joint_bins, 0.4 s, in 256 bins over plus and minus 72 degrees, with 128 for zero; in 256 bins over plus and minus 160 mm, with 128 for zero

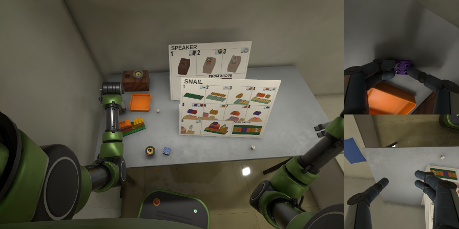R joints 30 15 129 -24 -97 -148, 474 -492 1013, 24 -11 -97, -31 93 -18, 56, tips 0 -37 146, 12 36 147, -12 36 146. L joints 19 10 93 -11 -64 -163, 561 407 764, 0 0 -100, 82 57 0, 22, tips 0 19 128, 12 -19 130, -12 -19 130. Torso joints 570. Base. Head 12 59. Camera 100 14 1560, 50 11 -86, 21 -98 0

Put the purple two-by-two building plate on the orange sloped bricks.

128 128 128 128 128 128 114 128 128 128 128 128 128 128 128 128 128 128 128 128 127 128 13 128 126 127 128 130 128 128 130 128 128 128 128 128 128 128
